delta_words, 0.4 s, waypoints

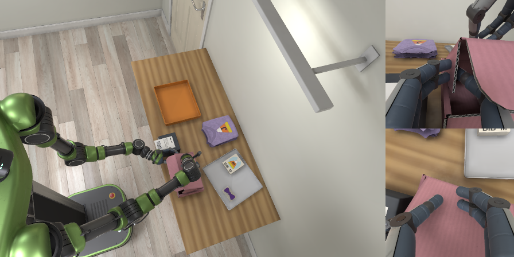R 167 1425 434, 33 91 26, 63 -1 -78, 20, tips 0 -19 146, 12 18 146, -12 18 147. L 74 1467 483, 98 8 16, 16 0 -99, 0, tips 0 10 145, 12 -4 144, -12 -5 144. Base. Camera 2368, 11 91 41, 99 -12 0

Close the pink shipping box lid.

R left 16 down 21 tipnear 1 ccw 1 tipleft 2 close 1t500500500i500500499m500500499 L down 1 tipleft 1t500487494i500508496m500506497 B501500500
